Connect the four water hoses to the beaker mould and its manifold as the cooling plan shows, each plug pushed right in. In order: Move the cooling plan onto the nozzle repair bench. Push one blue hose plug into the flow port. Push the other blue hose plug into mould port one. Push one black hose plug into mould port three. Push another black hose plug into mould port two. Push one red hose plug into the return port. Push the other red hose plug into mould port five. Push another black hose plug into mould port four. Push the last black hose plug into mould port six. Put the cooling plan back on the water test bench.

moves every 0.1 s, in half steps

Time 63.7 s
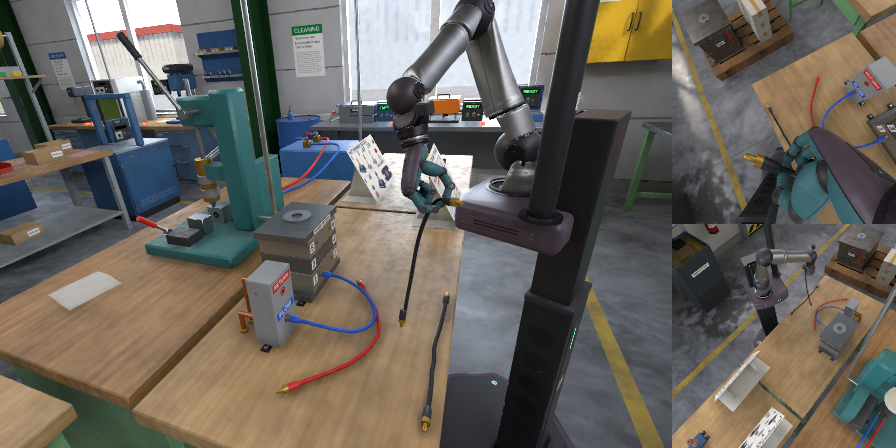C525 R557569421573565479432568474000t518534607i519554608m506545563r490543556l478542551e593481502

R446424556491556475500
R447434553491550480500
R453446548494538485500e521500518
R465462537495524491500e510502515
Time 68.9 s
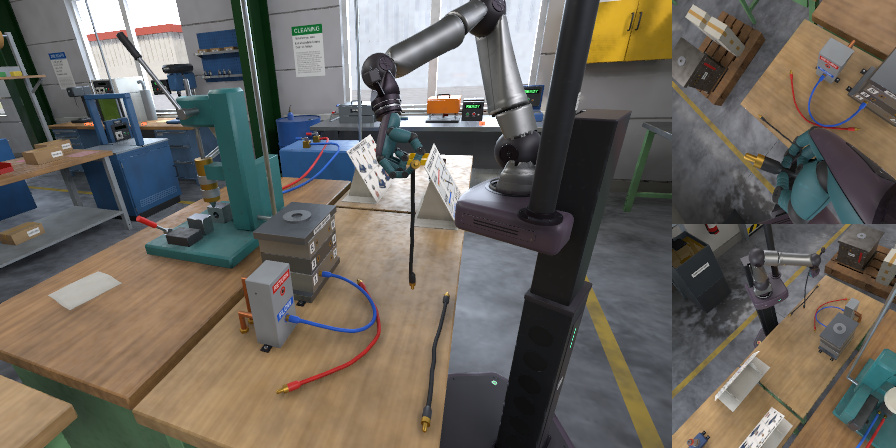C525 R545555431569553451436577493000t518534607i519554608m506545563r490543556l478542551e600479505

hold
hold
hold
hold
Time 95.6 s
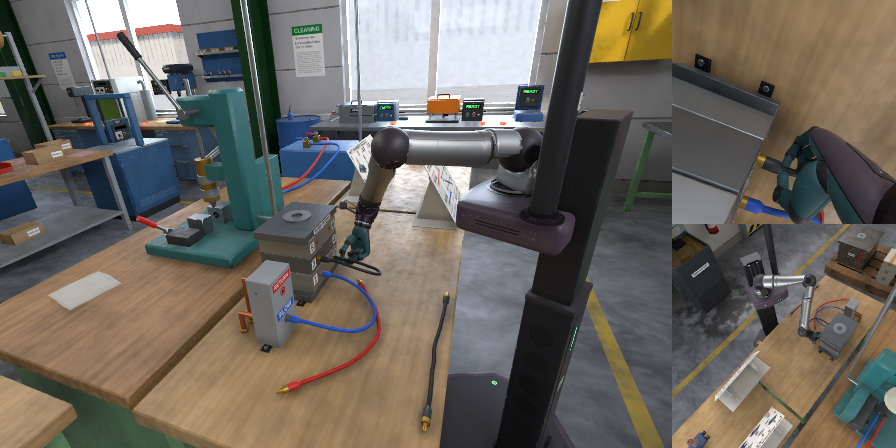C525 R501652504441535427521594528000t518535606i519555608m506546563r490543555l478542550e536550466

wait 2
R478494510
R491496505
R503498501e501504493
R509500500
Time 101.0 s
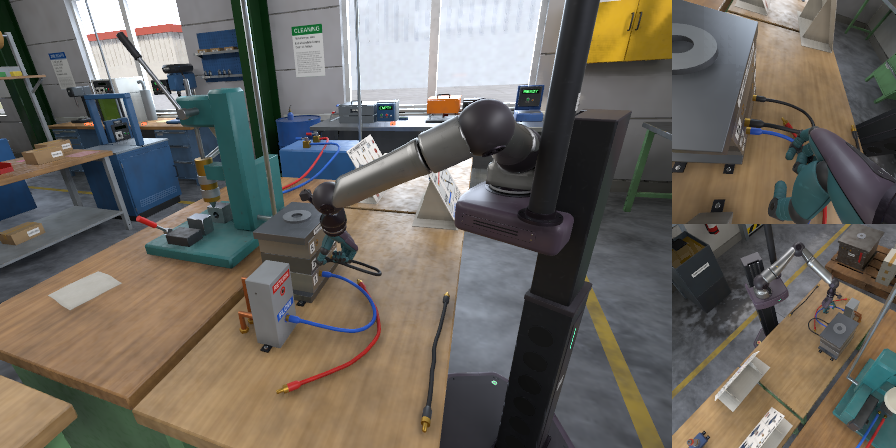C525 R492628457463592493563531571019t517523606i517571607m506544574r490540566l479539559e571533414

R470532380520440478500
R469536378521440484500e512570471
R471542377519440490500e512576471
R471546377520438494500
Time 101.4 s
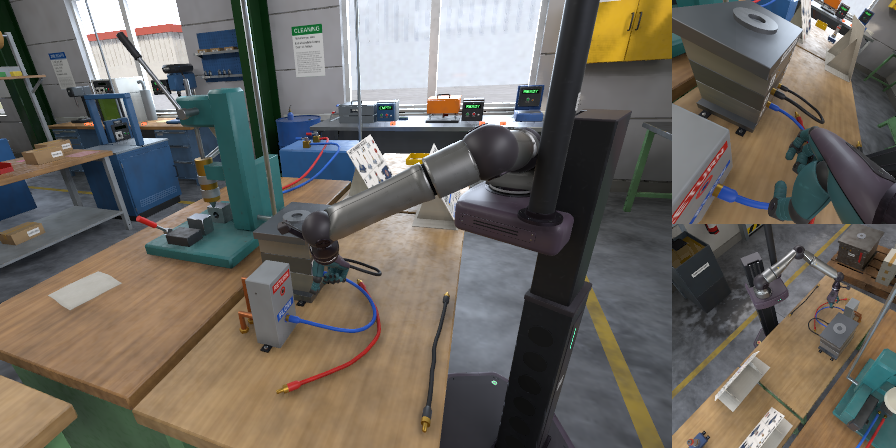C525 R487634437476597494537515592019t517523606i517571607m506544574r490540566l479539559e573543409

R471548379517438498500
R471550379516438500500
R471554379514438504500
R471558379511440508500e505564493
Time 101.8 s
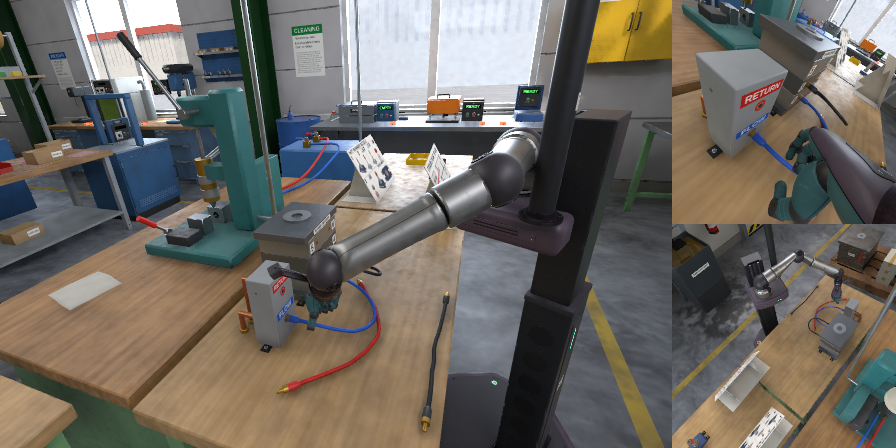C525 R482642417478598496503505600019t517523606i517571607m506544574r490540566l479539559e575555406

R471562379507440510500
R473562390504446512500
R479560409500454509500
R484552436499466507500
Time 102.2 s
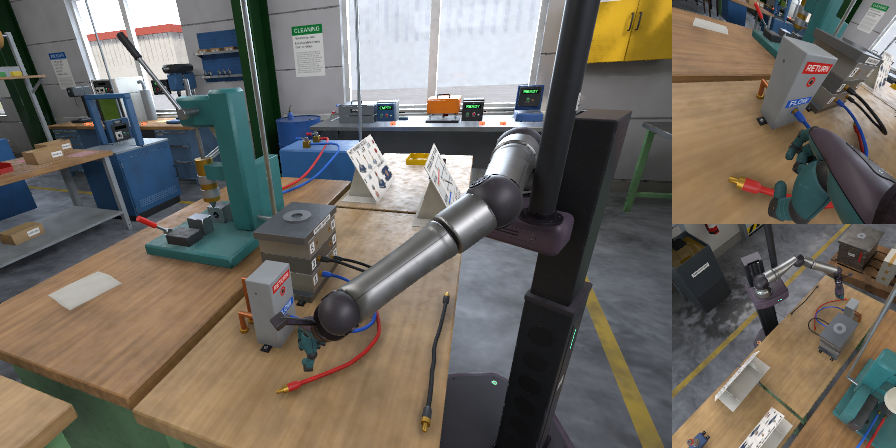C525 R477652398475597492472500596019t517523606i517571607m506544574r490540566l479539559e576566406

R491542462498478505500
R496530480
R498516492499494503500
hold
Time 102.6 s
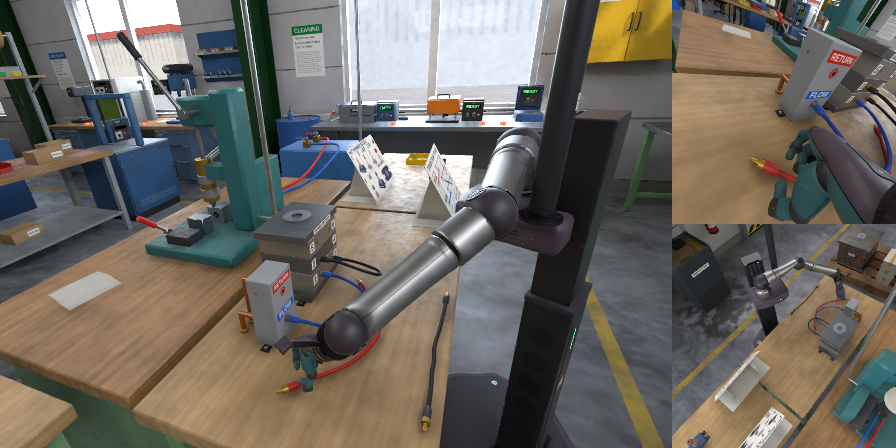C525 R476658392474596490463500593019t517523606i517571607m506544574r490540566l479539560e575571407

hold
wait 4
R500498504
hold
hold
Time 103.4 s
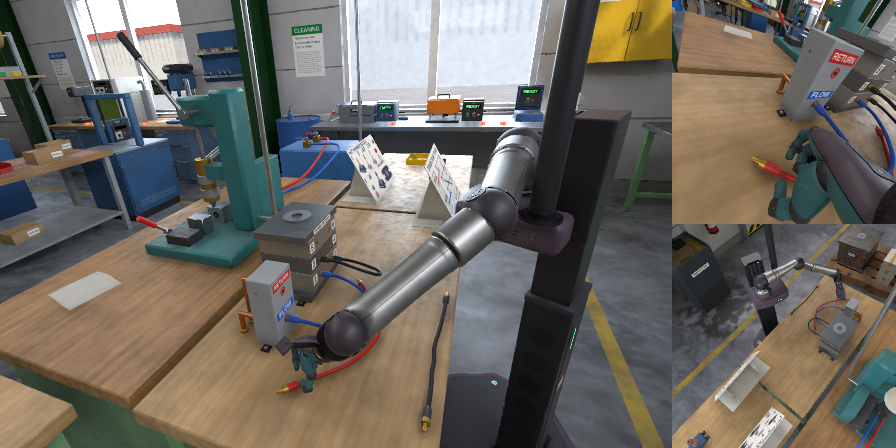C525 R476659392474596489462500593019t517523606i517571607m506544574r490540566l479539559e575571407

R502514512t501504500i501495500
R504528520
R505540522499500498500i500495500
R503542514t500502500i500495500
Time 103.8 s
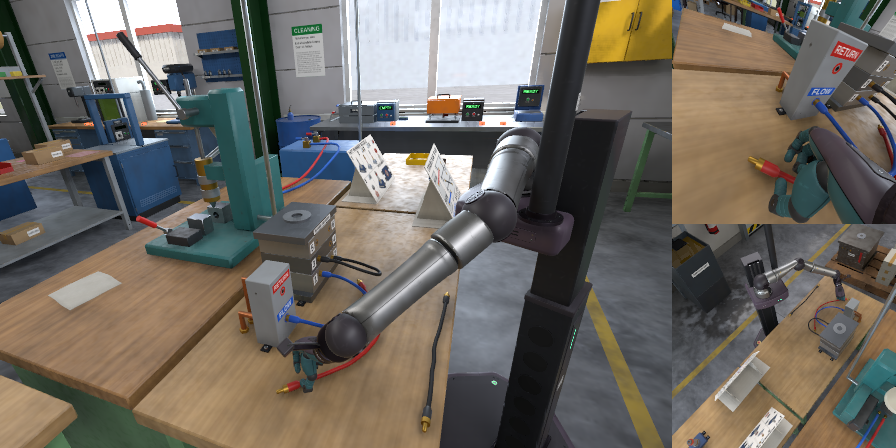C525 R476662395474596489462500593013t518527606i518566607m506544574r490540566l479539559e575573407

R504534507t500502500i500495500
R502526504t500502500i501495500
Rt500503500i501495500
Rt500504500i501495500
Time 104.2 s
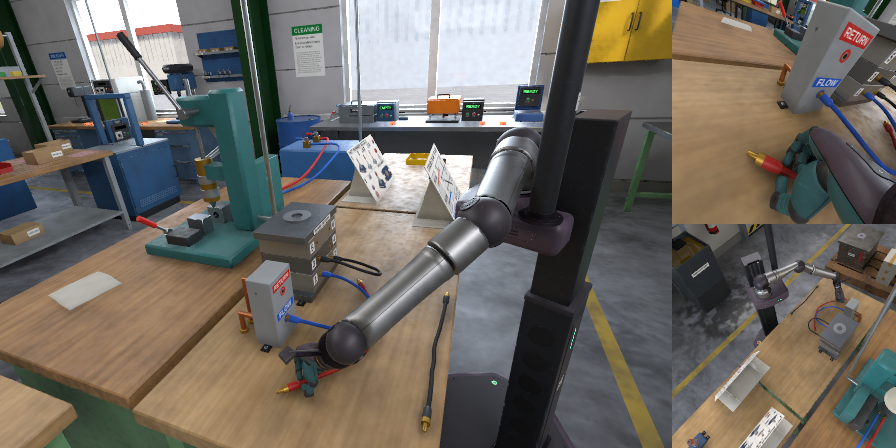C525 R476667395475596489462501593007t518530606i518560608m506544574r490540566l479539559e574576409

Rt500504500i500495500
Rt500504500i500495500
Rt500504500i500495500
Ri501495500
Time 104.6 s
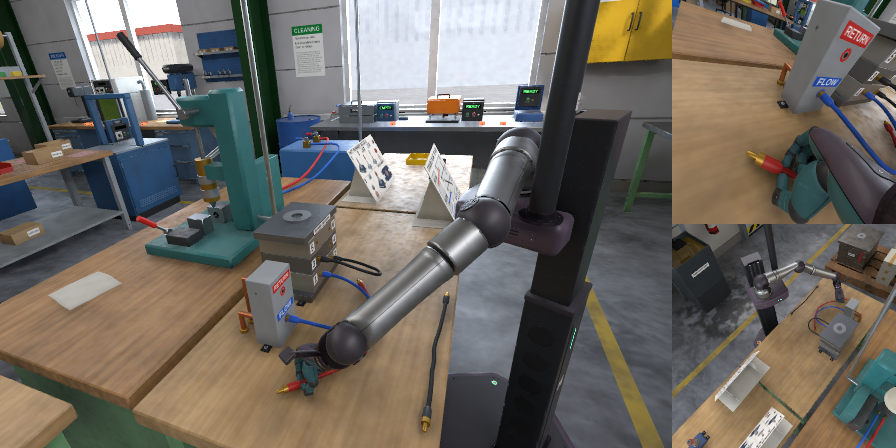C525 R476667395475596489462501593001t517533607i519556609m506544574r490540566l479539559e574576409

Rt501503498i501496498
Rt502513492i503487491m500500497r500500498l500500498
Rt502522486i504480485r500500497l501500497
R502500504t502519489i504482488m500500497r500500497
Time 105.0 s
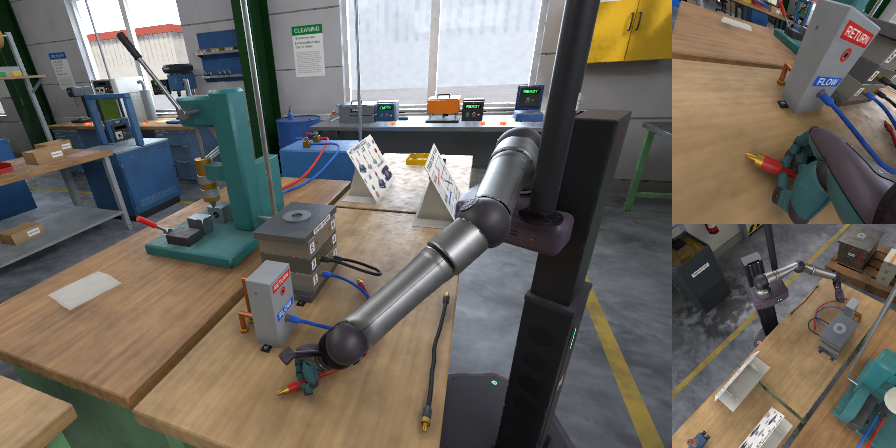C525 R476668395475596489462501593000t518534606i519554608m506544572r490540564l479539558e574577409

Rt502514493i503487492m500500497r500500497l501501497
R504492503t501511495i502489494m500500497r500500497
R504476500m500500497r500500497l500500498
R513450495501504497500m500500497r500500497l500500498
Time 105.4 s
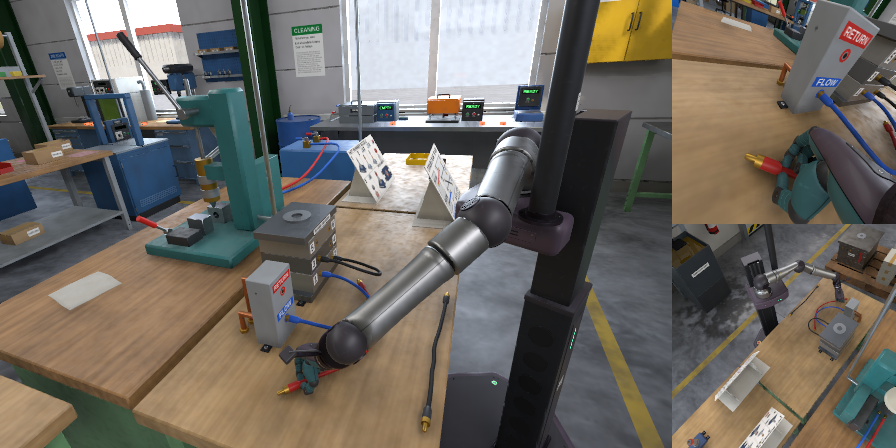C525 R476667395475596489462501593000t518534607i519554608m507544569r490540561l479540555e574576408

R525416487502512492500t501512494m500500497l500500498
R541394478505520488500m500500497r500501497l500501498
R550382471505528484500t501513493i502488492m500500497l500501498
R558382469506532481500t502515492i503486491
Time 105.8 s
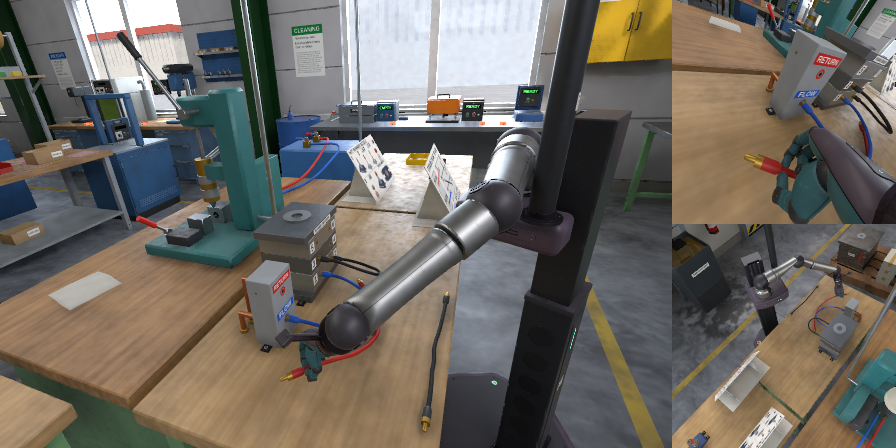C525 R481652392479598493471501596000t518534607i519554608m507544565r490541557l479541552e576565405

R561384470505534479500t502518490i503484489m500501498r500501499l500501499
R562384471504536482500t502520488i504482487
R562384476502536483500t503522487i505480486r499501499
R562382480501540486500t503523485i505479484r499501499
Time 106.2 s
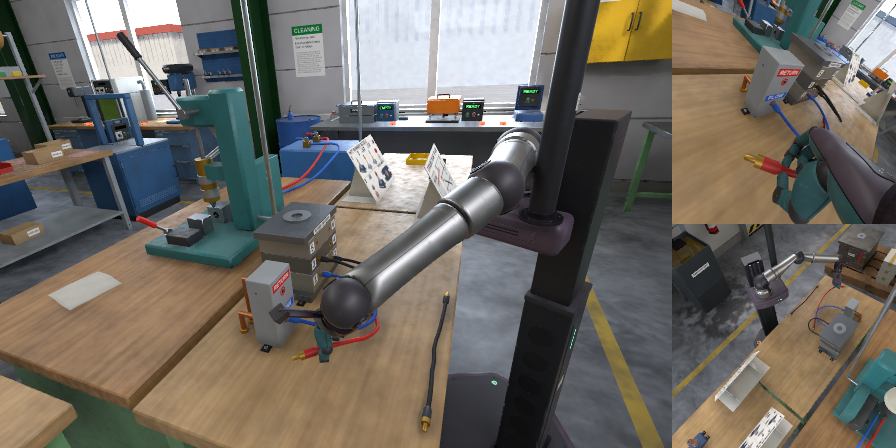C525 R490636388487599498487501599000t518534607i519554608m507545563r490542556l478542551e576556406

R561382488501542488500
R561384499502544490500
R556388515502548495500r500501500
R545410537504550498500e507456505
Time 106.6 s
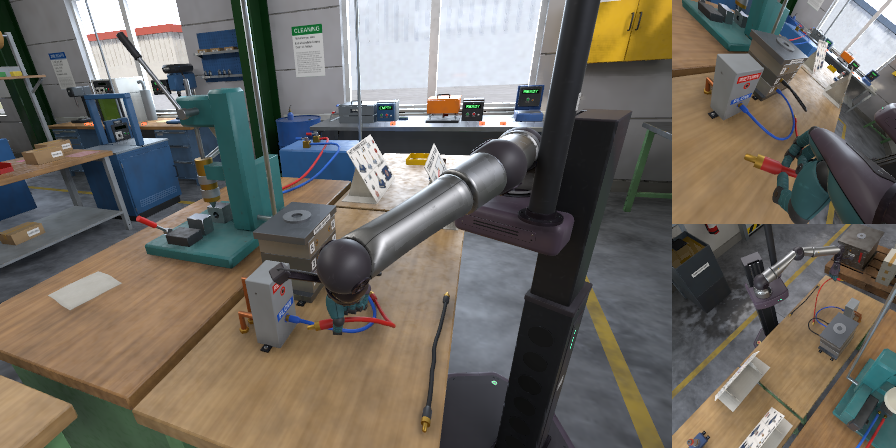C525 R501615386493600501514500599000t517535606i519554608m507545563r490543556l478542551e576547407

R524448566505550504500t503523485e506466503
R501492590506544508500
R477530605508534511500
R462556611508524514500
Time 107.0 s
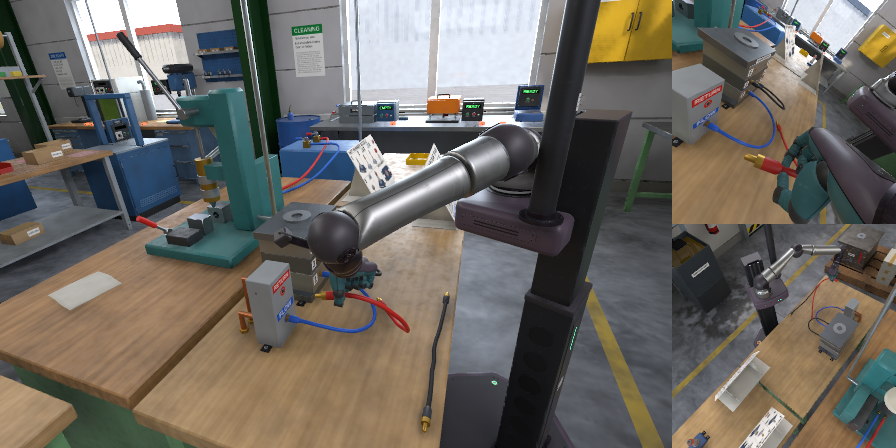C525 R502610398490599506539499592000t517535606i519554608m507545563r490543556l478542551e577541407

R454572609508514514500
R450578606506510515500
R447580601506506515500
R446574595503504514500
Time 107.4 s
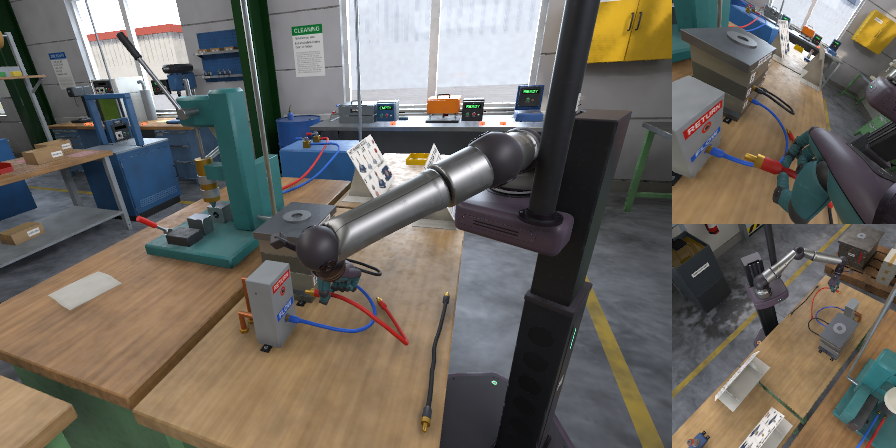C525 R494622416483598510546499589000t517535606i519554608m507545563r490543556l478542551e573546408

R454562579502502512500
R461546562503502510500
R472530540
R480518527500500504500t503522486i505479485
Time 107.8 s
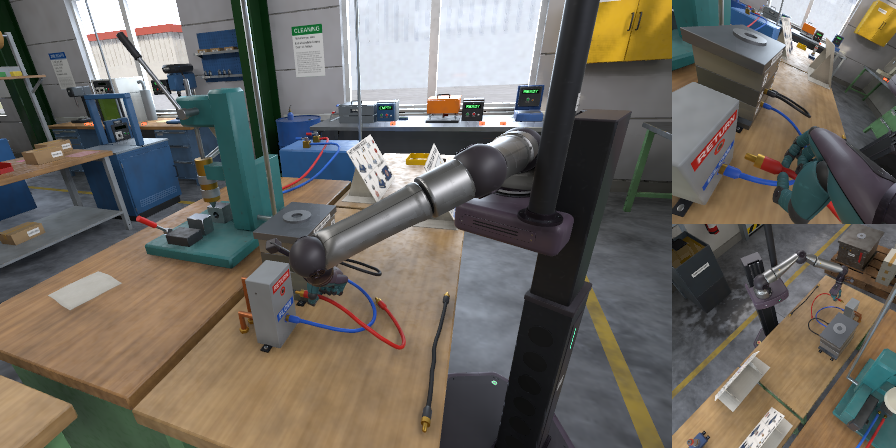C525 R486632427478597512547500588000t517535606i519554608m507545563r490543556l478542551e569551411

Rt503518490i504483489m500501499r500501499l500501499
R497502506t502514493i503487492m500501498r500501498
Rt501512494i502488493m500500499r500500499
hold
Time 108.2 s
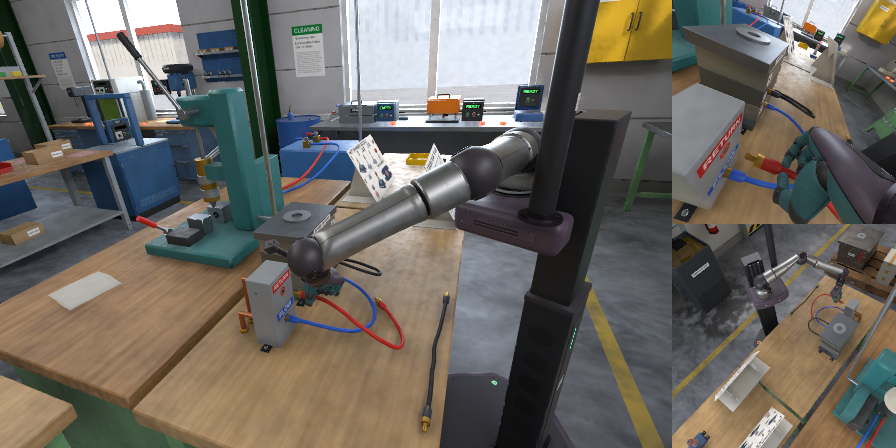C525 R485633428477597512547500588001t517534607i519554608m507546561r490544555l478543550e568552412

Ri502488493m500500501
Rl501499501
hold
R495498503r500500501
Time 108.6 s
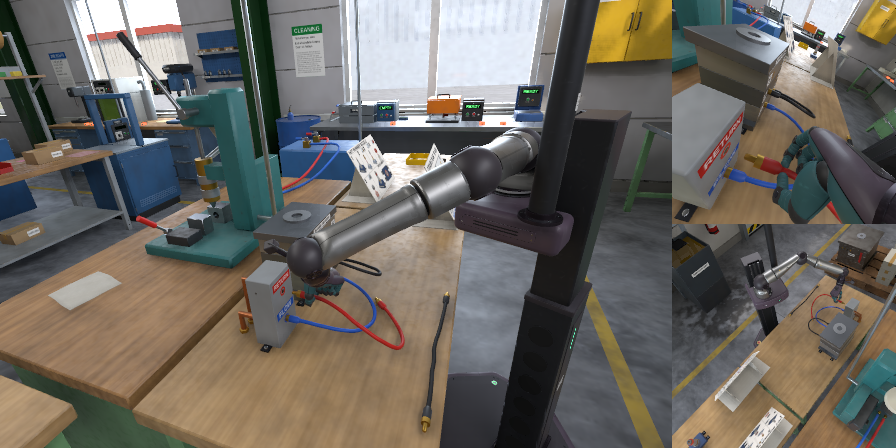C525 R485633428477597512547500588001t517534607i520554609m507546562r490543555l478542551e567552412

R486498508499498498500
R478498510
R476498511
R478498510499500498500
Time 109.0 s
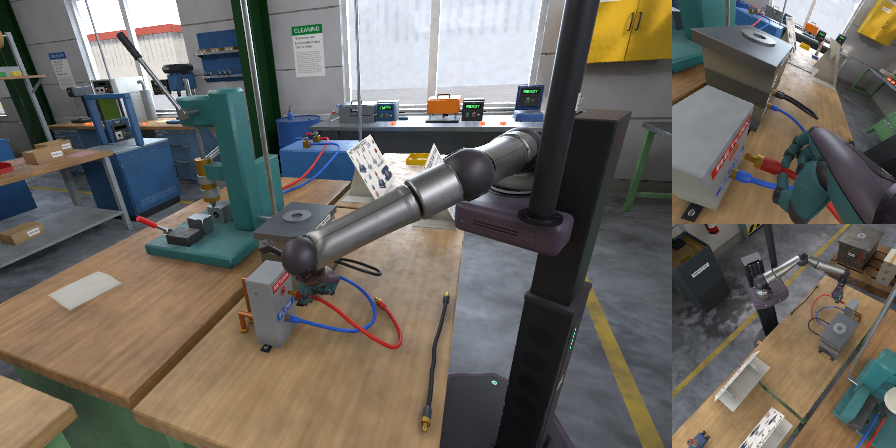C525 R481633429477597511546500589001t517534607i519554609m507546562r490543556l478542551e565553414

R481498508
R486500508
R489500506
R491498505
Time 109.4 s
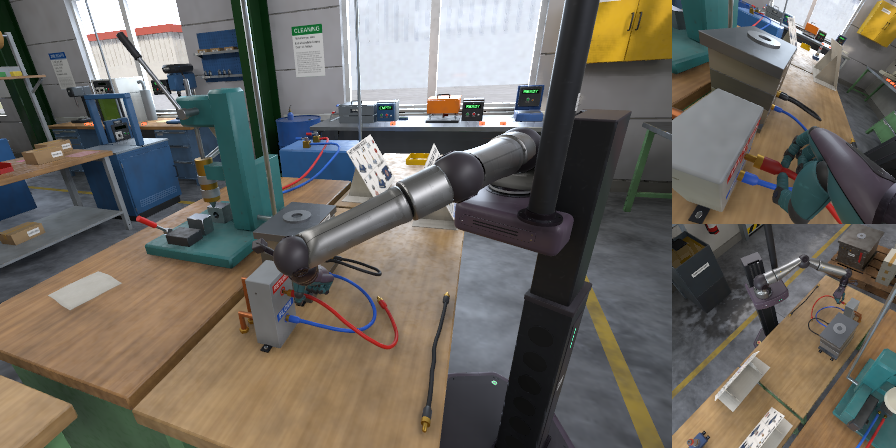C525 R478633430478597511546500589001t517534607i519554609m507546562r490543556l478542551e561555417

R494498506
R496498505
R499498503
hold
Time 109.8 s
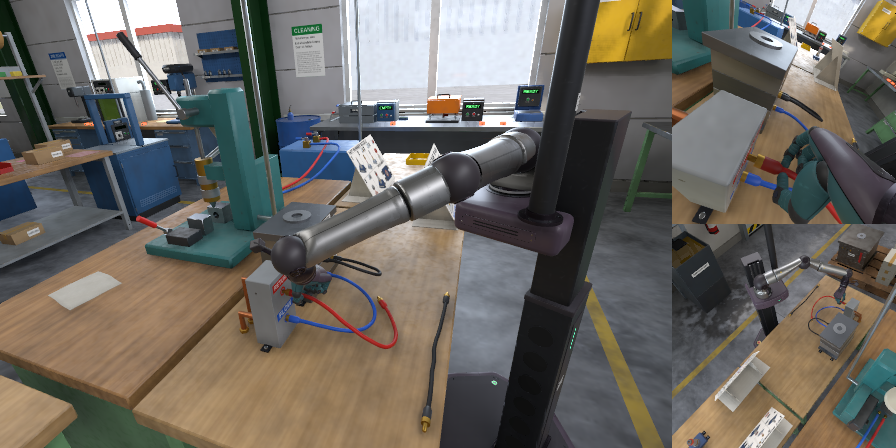C525 R477633431478597511546500589001t517534607i519554609m507546562r490543556l478542551e560556418

Rt502514492i502486491
Rt502517490i503484489
Rt502519489i503482488
R497498504t503522486i504480485
R489498506499498498500t503524484i505478483
R482498509
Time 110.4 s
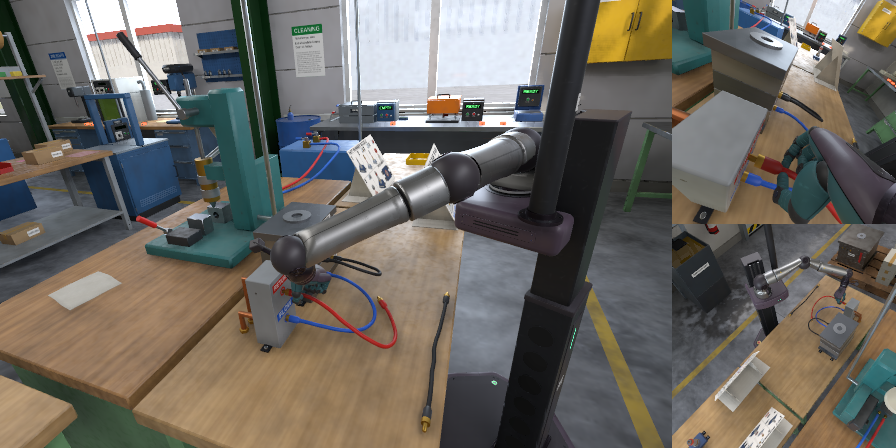C525 R477633431478597511546500589000t517534606i519554608m507546562r490543556l478542551e560556418

R476498511
R473498512t503523485i505478484
R473498512
R471496513
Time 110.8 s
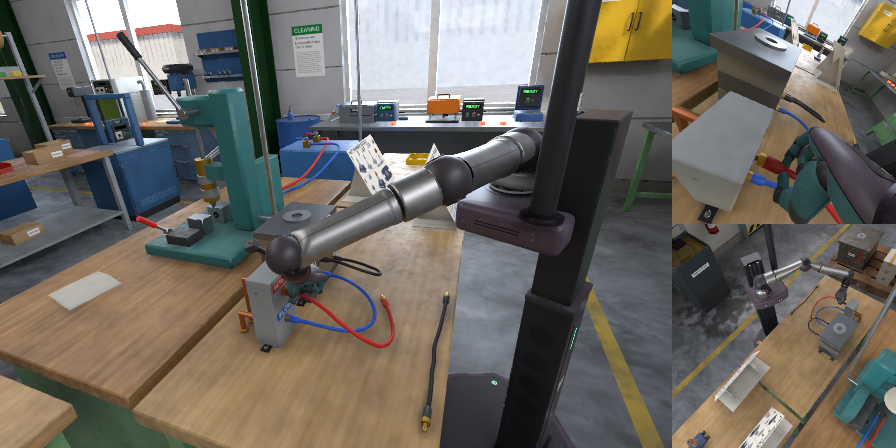C525 R475633431479597511545500589000t517535606i519555608m507546562r490543556l478542551e557558421

R470496516
R470496516
R470496516
hold
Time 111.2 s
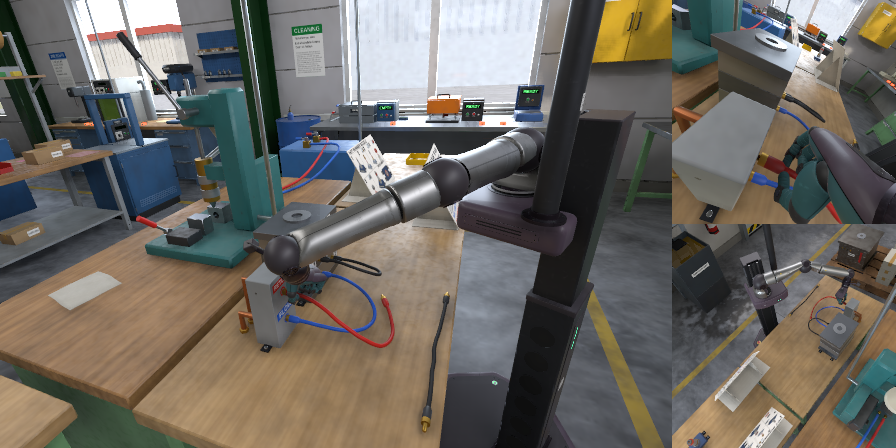C525 R474633431479597511546500589000t516536606i518556608m507546562r490543556l478542551e555560423

hold
R479496516
R497502504500500500500
hold
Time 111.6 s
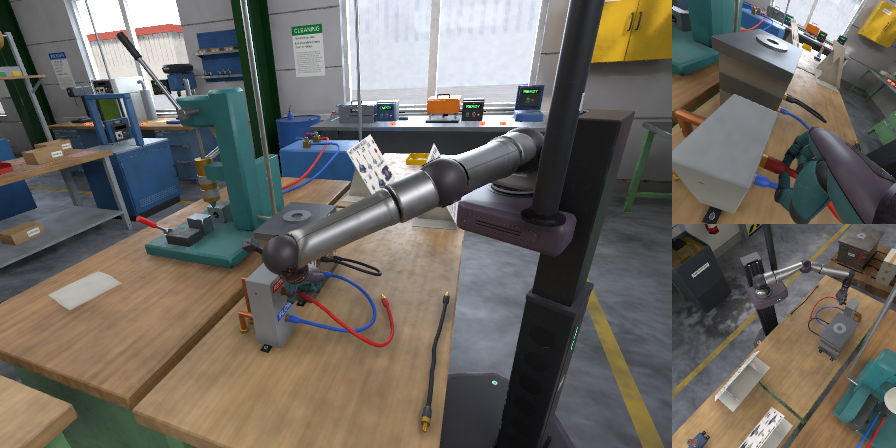C525 R473633431478597511546500589000t516536606i518556608m507546562r490543556l478542551e555560423

hold
hold
R496498502
R498498501
